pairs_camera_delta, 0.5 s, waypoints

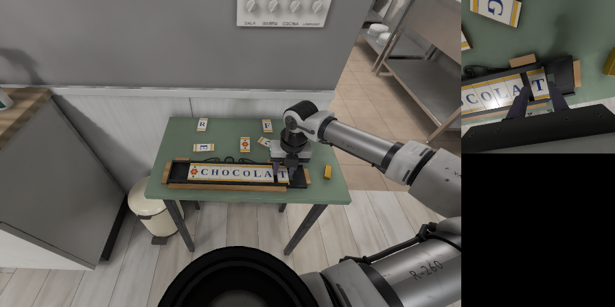R 170 55 680, 1 64 77, 100 3 -3, 40. Camera 594, 0 -64 -77

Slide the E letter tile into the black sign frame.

position x=-97 y=-49 z=+12 rotation rx=+0.1 ry=+19.7 rz=+24.2 grip=+3
